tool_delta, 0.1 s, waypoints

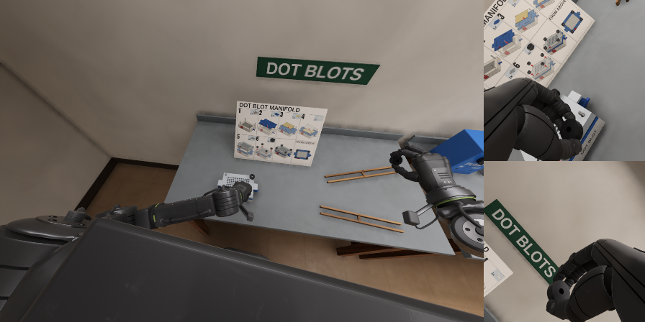R 418 361 242, 8 67 74, -9 -73 68, 17, tips 12 22 105, 20 53 105, 5 52 106, -9 36 47, -18 35 43. L 11 622 236, 0 100 0, -47 0 -88, 17, tips 12 -22 104, 20 -52 105, 5 -51 105, -9 -36 47, -18 -35 43. Base. Camera 748, 0 83 55, 100 0 0

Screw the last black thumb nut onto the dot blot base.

R499500500501500500485t501513497i499493498m500494498r500500500l501499501 L501500500500500500485t501492498i499506498m500502499r500500500l500500500 B498508535
